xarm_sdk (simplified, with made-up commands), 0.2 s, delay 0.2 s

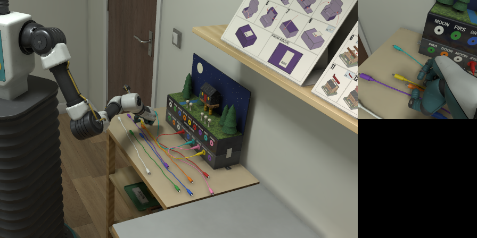R 423 -397 37, 29 32 -90, 74 -67 0, 11, tips 17 28 106, 18 65 108, 6 43 74, -10 40 66, -21 39 60. Base. Camera -1310 -1098 1067, 84 25 -47, 33 -94 8
arm.set_servo_cartesian([423.1, -396.6, 37.2, 179.9, -25.9, 48.1])
arm.set_gripper_position(99)
arm.move_thumb(17.2, 28.2, 106.4)
arm.move_index(17.7, 65.3, 108.0)
arm.move_middle(6.2, 43.5, 74.4)
arm.move_ring(-9.6, 40.3, 65.7)
arm.move_little(-21.0, 38.8, 59.6)
base.move(0.0, 0.0, 0.0)

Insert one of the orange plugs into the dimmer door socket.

arm.set_servo_cartesian([416.4, -403.2, 29.2, 179.9, -26.0, 50.0])
arm.set_gripper_position(101)
arm.move_thumb(17.8, 28.7, 106.2)
arm.move_index(17.7, 65.2, 107.9)
arm.move_middle(6.2, 43.5, 74.5)
arm.move_ring(-9.6, 40.3, 65.8)
arm.move_little(-20.8, 38.8, 59.6)
base.move(0.0, -0.1, 0.0)
